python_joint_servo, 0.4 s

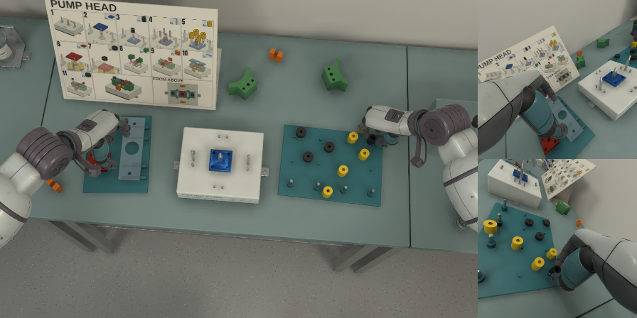R joints 119 59 -79 91 105 -62 -32, 809 -301 36, 1 1 -100, 52 85 1, 7, tips 21 38 153, 24 75 155, 9 54 89. L joints -14 103 60 116 95 -56 29, 682 337 154, -5 -20 -98, -97 24 0, 42, tips 21 -15 153, 21 -100 154, 8 -55 93. Torso joints 291. Base. Camera 250 21 1437, 32 2 -95, 8 -100 1
right.servo_j([2.070, 1.038, -1.378, 1.582, 1.835, -1.084, -0.559])
right.gripper.move(0.007)
right.move_thumb(0.021, 0.038, 0.153)
right.move_index(0.024, 0.075, 0.155)
right.move_middle(0.009, 0.054, 0.089)
left.servo_j([-0.245, 1.804, 1.043, 2.028, 1.667, -0.980, 0.514])
left.gripper.move(0.042)
left.move_thumb(0.021, -0.015, 0.153)
left.move_index(0.021, -0.100, 0.154)
left.move_middle(0.008, -0.055, 0.093)
torso.move(0.291)
base.move(0.000, 0.000, 0.000)

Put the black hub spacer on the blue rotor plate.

right.servo_j([2.090, 1.035, -1.364, 1.587, 1.836, -1.112, -0.539])
right.gripper.move(0.000)
right.move_thumb(0.022, 0.044, 0.151)
right.move_index(0.025, 0.068, 0.153)
right.move_middle(0.009, 0.054, 0.083)
left.servo_j([-0.245, 1.803, 1.043, 2.029, 1.667, -0.981, 0.514])
left.gripper.move(0.043)
left.move_thumb(0.021, -0.014, 0.153)
left.move_index(0.021, -0.101, 0.154)
